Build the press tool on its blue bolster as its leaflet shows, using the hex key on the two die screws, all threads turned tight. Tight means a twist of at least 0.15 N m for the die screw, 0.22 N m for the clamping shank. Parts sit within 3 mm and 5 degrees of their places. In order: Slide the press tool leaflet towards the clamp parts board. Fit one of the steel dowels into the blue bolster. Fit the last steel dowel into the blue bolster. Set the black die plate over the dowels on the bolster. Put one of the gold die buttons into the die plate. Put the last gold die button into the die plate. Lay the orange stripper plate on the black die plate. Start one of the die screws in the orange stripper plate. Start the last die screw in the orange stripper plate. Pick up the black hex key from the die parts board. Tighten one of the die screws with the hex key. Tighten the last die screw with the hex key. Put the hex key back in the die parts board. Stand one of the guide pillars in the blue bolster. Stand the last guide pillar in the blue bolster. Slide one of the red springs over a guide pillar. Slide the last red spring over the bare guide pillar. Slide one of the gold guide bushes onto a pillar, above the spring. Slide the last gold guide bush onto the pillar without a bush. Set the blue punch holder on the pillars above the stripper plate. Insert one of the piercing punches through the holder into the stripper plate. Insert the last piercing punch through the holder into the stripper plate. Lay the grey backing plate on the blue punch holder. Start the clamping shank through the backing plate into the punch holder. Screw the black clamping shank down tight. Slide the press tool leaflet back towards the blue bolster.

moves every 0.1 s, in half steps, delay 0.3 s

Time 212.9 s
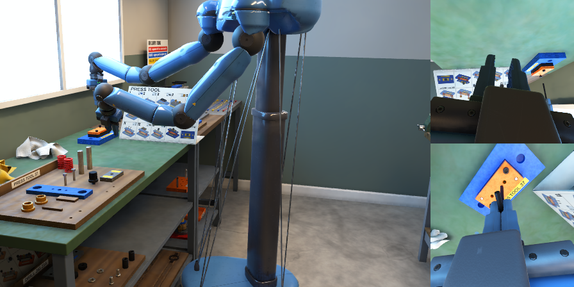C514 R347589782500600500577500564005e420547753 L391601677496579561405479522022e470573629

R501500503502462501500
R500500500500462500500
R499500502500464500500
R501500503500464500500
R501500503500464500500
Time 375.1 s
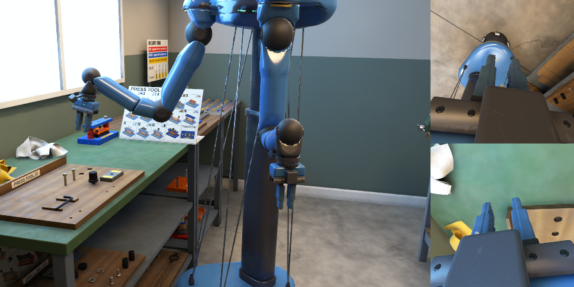C514 R359600674479598497595520478028e441579688 L553624538500600499402500482021e551588615

R515504395497498492500
R515502395499498493500
R516504393500500491500
R516504396501500489500
R516504396503500490500
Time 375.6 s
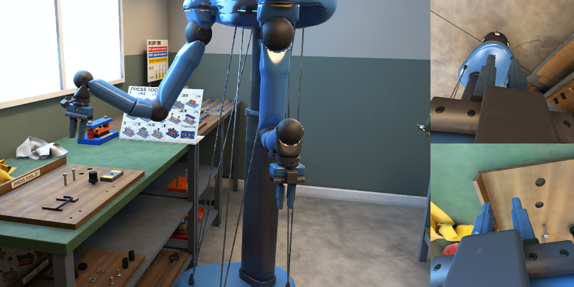C514 R362601644485599494597513477028e438576677 L553624538500600499402500482021e551588615

R515506397503500490500
R515508397504500488500
R515512397505500491500
R514522401503500495500
R512536418502500496500
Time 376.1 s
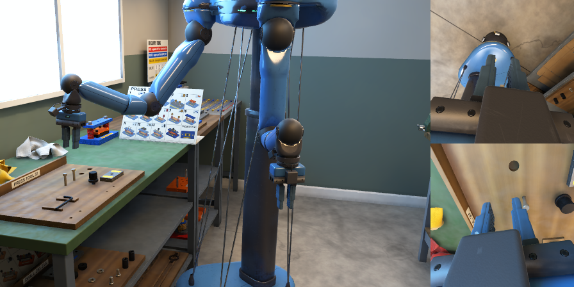C514 R367603615494600497597505478028e433567661 L553624538500600499402500482021e551588615

R508546438
R502540465
R499528488
R500516500
hold
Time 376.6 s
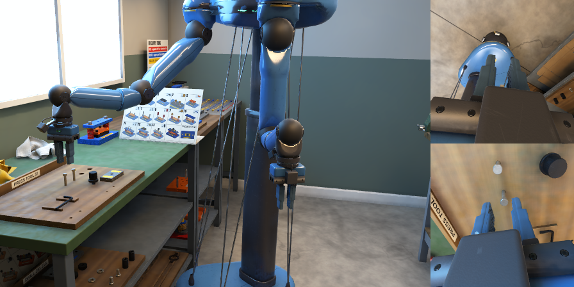C514 R370611591500600501597500478028e428553645 L553625538500600499402500482021e551588615

hold
hold
R498504499
R497508501
R497514501
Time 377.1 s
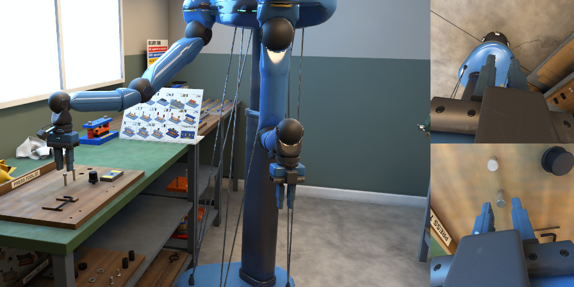C514 R370615589500600500597500478028e428552645 L553624538500600499402500482021e551588615

R498520499
R500518500
R500512500
hold
hold
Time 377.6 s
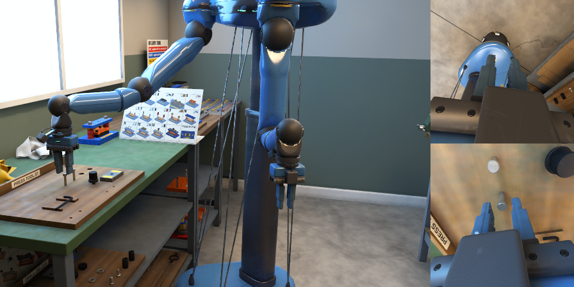C514 R370618589500600500597500478028e427551644 L553624538500600499402500482021e551588615

R500500500500500500472
hold
hold
hold
hold
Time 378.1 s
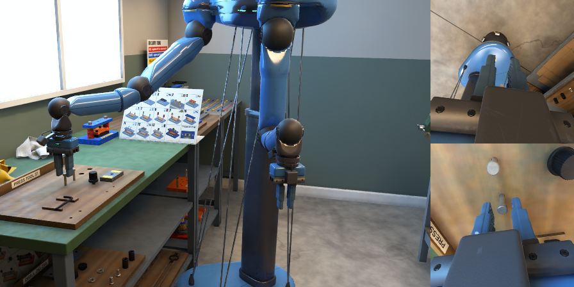C514 R370620589500600500597500478028e427550644 L553624538500600499402500482021e551588615

hold
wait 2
R502486501
R501472503
R496452512
R489436526
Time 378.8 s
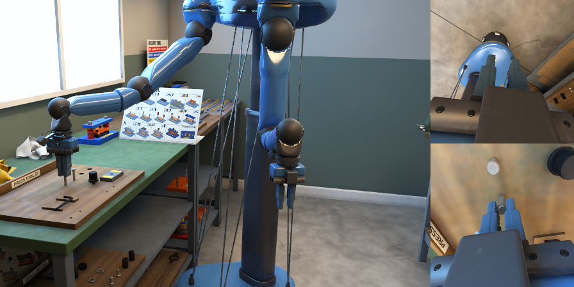C514 R370620589500600500597500478012e427550644 L553624538500600499402500482021e551588615

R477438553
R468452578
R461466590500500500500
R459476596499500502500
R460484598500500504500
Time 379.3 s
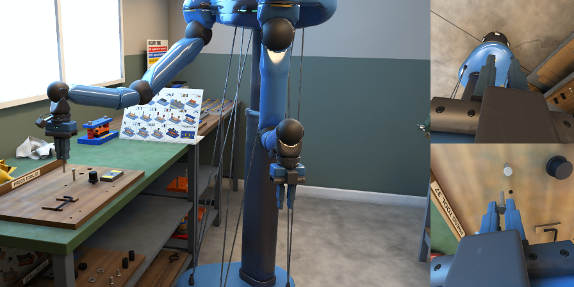C514 R366606597500600500597500478012e427554648 L553625538500600499402500482021e551588615

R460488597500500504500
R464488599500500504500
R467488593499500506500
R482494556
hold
